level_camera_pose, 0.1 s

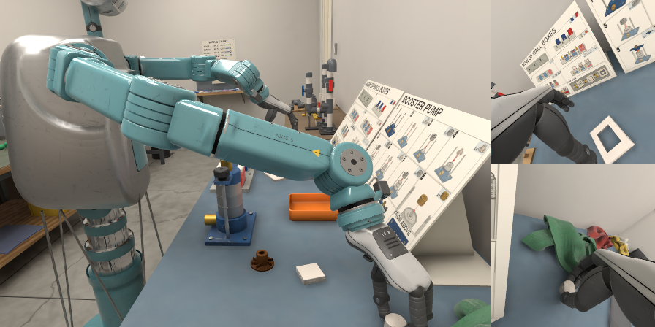R 186 363 358, 0 100 0, 40 0 -92, 20, tips 15 29 124, 21 64 126, 4 62 125. L 93 246 1005, -2 100 5, -93 0 -38, 89, tips 15 5 124, 21 -99 125, 4 -99 125. Base. Camera 382, -2 31 95, 100 7 0
R547591339500600500540500408020t500500500i500500500m500500500 L523562501498600505407500462089t500500500i500500500m500500500 B500500500

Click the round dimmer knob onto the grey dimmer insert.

R547591339500600500540500408004t503526491i499482493m501492497
